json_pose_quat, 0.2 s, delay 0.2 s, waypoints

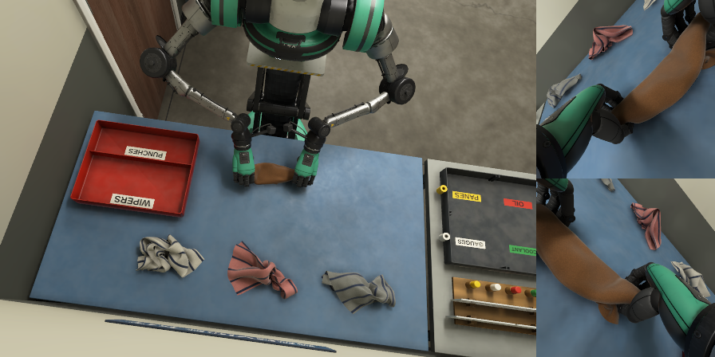R 421 -78 834, 3 0 -100, 96 26 3, 22, tips 16 34 122, 21 70 125, 4 71 124, -12 69 122, -28 71 110. L 396 107 833, 4 0 -100, -99 16 -4, 17, tips 15 -36 122, 21 -68 125, 4 -68 124, -13 -67 122, -28 -69 109. Base. Camera 909 -25 2083, -36 2 -93, -13 99 7
{"right": {"position": [0.421, -0.078, 0.834], "rotation": [0.011, 0.608, 0.794, 0.010], "gripper": 0.022, "thumb": [0.016, 0.034, 0.122], "index": [0.021, 0.070, 0.125], "middle": [0.004, 0.071, 0.124], "ring": [-0.012, 0.069, 0.122], "little": [-0.028, 0.071, 0.110]}, "left": {"position": [0.396, 0.107, 0.833], "rotation": [0.012, -0.648, 0.761, -0.013], "gripper": 0.017, "thumb": [0.015, -0.036, 0.122], "index": [0.021, -0.068, 0.125], "middle": [0.004, -0.068, 0.124], "ring": [-0.013, -0.067, 0.122], "little": [-0.028, -0.069, 0.109]}, "base": [0.000, 0.000, 0.000]}

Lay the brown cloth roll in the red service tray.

{"right": {"position": [0.421, -0.078, 0.832], "rotation": [0.008, 0.606, 0.795, 0.013], "gripper": 0.026, "thumb": [0.015, 0.029, 0.123], "index": [0.021, 0.069, 0.125], "middle": [0.004, 0.070, 0.124], "ring": [-0.012, 0.067, 0.122], "little": [-0.027, 0.069, 0.110]}, "left": {"position": [0.396, 0.107, 0.831], "rotation": [0.014, -0.647, 0.762, -0.010], "gripper": 0.021, "thumb": [0.015, -0.031, 0.123], "index": [0.021, -0.067, 0.125], "middle": [0.004, -0.067, 0.125], "ring": [-0.013, -0.063, 0.122], "little": [-0.028, -0.066, 0.109]}}
